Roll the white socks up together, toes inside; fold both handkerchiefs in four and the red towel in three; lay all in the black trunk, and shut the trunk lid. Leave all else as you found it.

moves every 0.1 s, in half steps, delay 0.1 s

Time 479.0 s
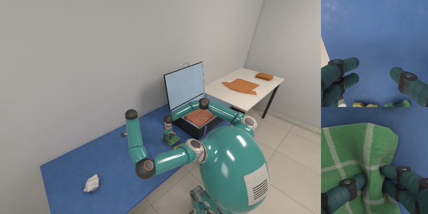C534 R514750488500600500430501429018t500480645i512516647m488515647e582663498 L458691423500600500454500589040t500529645i512472646m488472646e480661358

Rt500504500i500495500m500494500
Rt500499500i500495500m500494500
R500508500t500499500i500494500m500493499
Ri500494500m500493499
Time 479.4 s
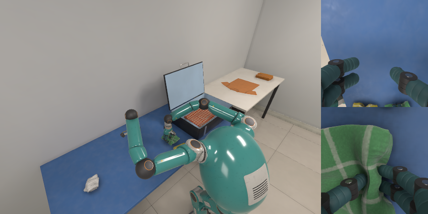C534 R514750487500600500430500429013t500481645i512512647m488510648e582663498 L458691423500600500454500589040t500529645i512472646m488472646e480661358

Ri500494500m500493499
Ri500494499m500494499
Ri500494499m500494499
Ri500495500
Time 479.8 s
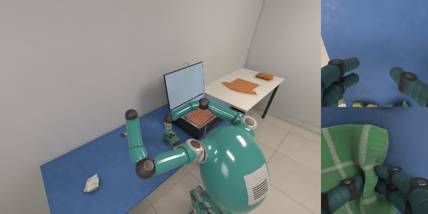C534 R514750487500600500430500429008t500481645i512507647m488504647e582663498 L457691423500600500454500589040t500529645i512472646m488472646e480661358

Ri500495500
Rt500506498i500496498m500494497
R502508501500500500500t500519492i500487493m500484492
Rt500531485i500478487m500476486
Rt500532482i500477486m500474484
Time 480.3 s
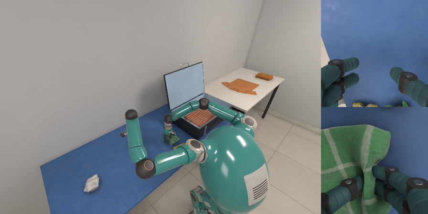C534 R514750487500600500430500429002t500483644i512503645m488501647e582663498 L457691423500600500454500589040t500529645i512472646m488472646e480661358

hold
hold
Rt500530483
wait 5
R500500500
R500470500
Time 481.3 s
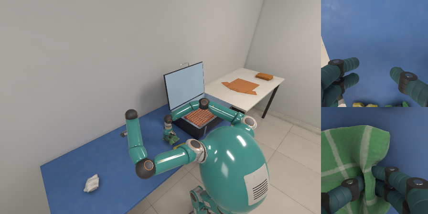C534 R514750487500600500430500429001t500484644i512503645m488502647e582663498 L457691423500600500454500589040t500529645i512472646m488472646e480661358

R500434500
R500412500
R501412498
R501412498
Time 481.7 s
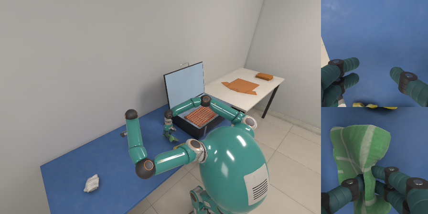C534 R514734487500600500430500429001t500484644i512502645m488502647e585654497 L457691423500600500454500589040t500529645i512472646m488472646e480661358

R500412500
R500414500
R500418500
R500450500
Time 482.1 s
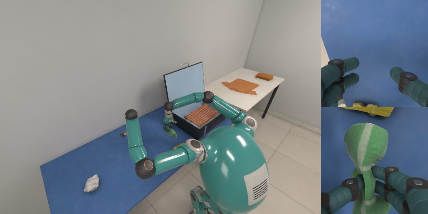C534 R514715487500600500430500429001t500484644i512502645m488502647e588646495 L457691423500600500454500589040t500529645i512472646m488472646e480661358

hold
R500500500
R500500500
hold
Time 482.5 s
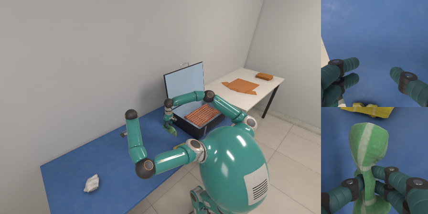C534 R514713487500600500430500429001t500484644i512502645m488502647e588645495 L457691423500600500454500589040t500529645i512472646m488472646e480661358

hold
hold
hold
hold
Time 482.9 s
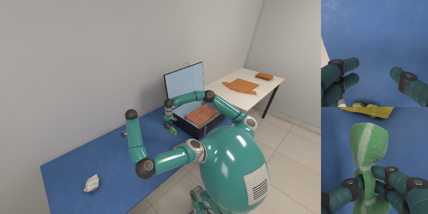C534 R514713487500600500430500429001t500484644i512502645m488502647e588645495 L457691423500600500454500589040t500529645i512472646m488472646e480661358

hold
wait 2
R512468529500482500500
R527434557500466500500
R533418571500458500500
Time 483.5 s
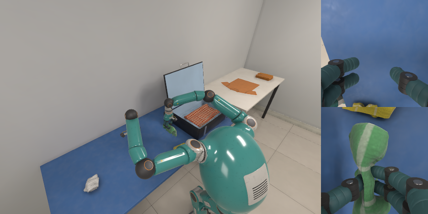C534 R515711489500600500434500425001t500484644i512502645m488502647e589644496 L457691423500600500454500589040t500529645i512472646m488472646e480661358

R534422569499456497500
R533428571499456497500
R534438574500454500500
R538456583500450500500
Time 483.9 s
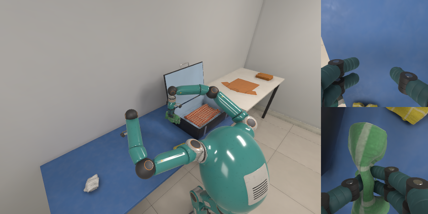C534 R523692507500600500465500406001t500484644i512502645m488502647e598640503 L457691423500600500454500589040t500529645i512472646m488472646e480661358

R540474588501446498500
R541490594499442497500
R542502596501438498500
R544512597502438501500
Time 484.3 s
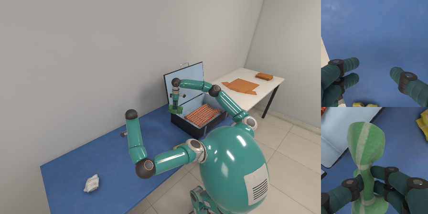C534 R530687524500600500499500400001t500484644i512502645m488502647e602641508 L457691423500600500454500589040t500529645i512472646m488472646e480661358

R543520595502442501500
R539536586506446501500
R534554577510450503500
R530570563511458506500
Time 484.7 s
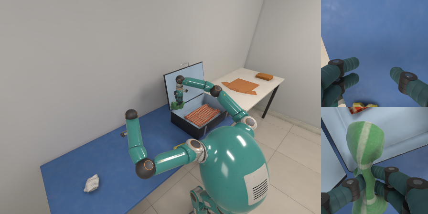C534 R540693546498600503545503411001t500485644i512502645m488502647e611648519 L457691423500600500454500589040t500529645i512472646m488472646e480661358

R525584551511468506500e550528538
R517594536511478506500e542528531
R510600519510486507500
R507598504508494506500
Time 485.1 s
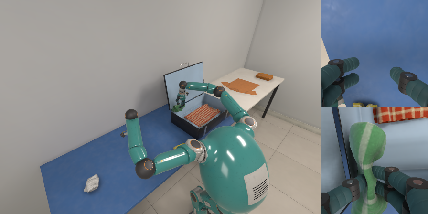C534 R545709555493599509562511422000t500485644i512502645m488502647e619653525 L457691423500600500454500589040t500529645i512472646m488472646e480661358

R511592492506498505500
R516578481
R523566474
R526556468498502499500
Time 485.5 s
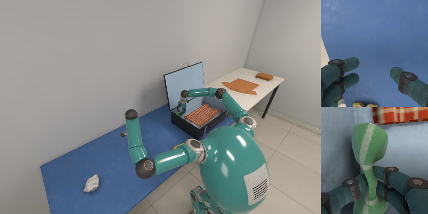C534 R548730553489599513564517425000t500485644i512502645m488502647e626660530 L457691423500600500454500589040t500529645i512472646m488472646e480661358

R528552467496502498500
R527548466492500494500
R527546469489498490500
R524542472484500487500
